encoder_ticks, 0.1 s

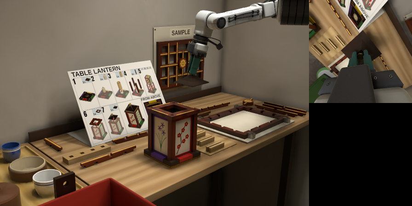R joints 72 91 -102 136 78 -66 15, 748 -50 232, 17 19 -97, 77 -64 1, 21. Torso joints 522. Base. Camera 10 1236 511, 57 -78 -28, -81 -59 0
2868,3089,883,3596,2932,1294,2223,21,522,0,0,2048

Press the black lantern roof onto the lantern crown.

2792,3091,908,3627,2969,1283,2155,0,522,0,0,2048
